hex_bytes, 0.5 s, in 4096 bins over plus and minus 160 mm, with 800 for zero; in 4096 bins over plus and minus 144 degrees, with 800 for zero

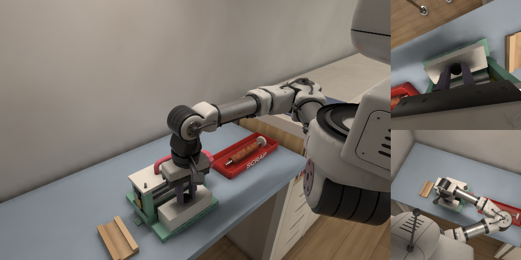R -23 475 465, -1 100 -1, -85 -1 -53, 25. Base. Camera 555, 0 50 87, 100 0 0

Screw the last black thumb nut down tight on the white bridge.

7E782864E8008007E1FFF800800800
